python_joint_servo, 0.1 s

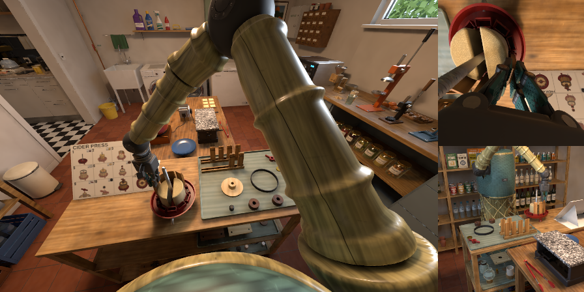R joints 131 -11 46 102 -41 -43 90, 590 230 180, -1 1 -100, 29 96 0, 8. Torso joints 664. Base. Head -8 40. Camera 135 -12 742, 76 -11 -64, -14 -99 0
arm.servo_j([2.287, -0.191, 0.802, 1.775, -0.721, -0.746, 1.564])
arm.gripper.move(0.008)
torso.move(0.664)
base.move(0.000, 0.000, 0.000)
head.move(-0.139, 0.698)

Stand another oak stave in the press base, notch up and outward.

arm.servo_j([2.283, -0.191, 0.802, 1.774, -0.725, -0.746, 1.566])
arm.gripper.move(0.019)
head.move(-0.137, 0.698)
